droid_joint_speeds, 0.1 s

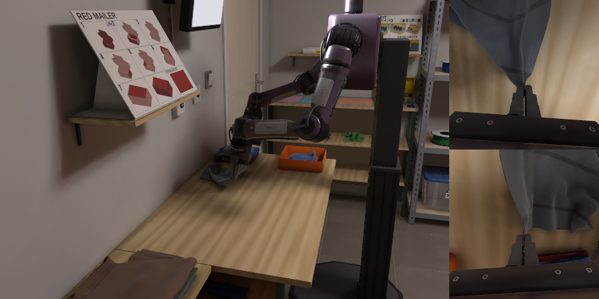R joints 35 21 -57 71 -59 -52 9, 499 -91 856, 17 0 -99, 98 12 17, 2. L joints 12 19 -22 81 -52 -67 -17, 483 171 857, 17 0 -99, -99 -1 -17, 2. Torso joints 906. Base. Camera 2 1700 1512, 30 -90 -32, -95 -31 -2

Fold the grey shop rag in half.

[-0.03, 0.11, 0.19, 0.67, -0.34, -0.37, 0.48, 0.99, -0.27, 0.06, 0.38, 0.73, -0.18, -0.18, -0.01, 0.99, -0.001, 0.000, 0.000, 0.00]
